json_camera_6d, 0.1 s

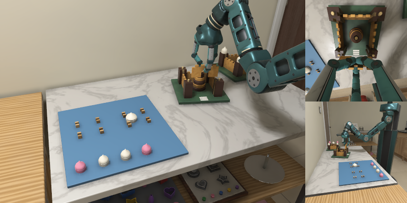R 196 -128 942, 0 86 50, 91 21 -36, 4, tips 0 -8 151, 6 4 152, -13 8 152. Base. Camera 514, 0 -85 -52
{"arm": {"position": [0.196, -0.128, 0.942], "rotation": [0.413, -0.457, 0.788, 0.911, 0.210, -0.356], "gripper": 0.004, "thumb": [0.000, -0.008, 0.151], "index": [0.006, 0.004, 0.152], "middle": [-0.013, 0.008, 0.152]}, "base": [0.000, 0.000, 0.000]}

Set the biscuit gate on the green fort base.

{"arm": {"position": [0.196, -0.121, 0.947], "rotation": [0.401, -0.443, 0.802, 0.916, 0.197, -0.349], "gripper": 0.000, "thumb": [0.000, -0.003, 0.148], "index": [-0.003, -0.002, 0.146], "middle": [-0.003, 0.002, 0.146]}, "base": [0.000, 0.000, 0.000]}
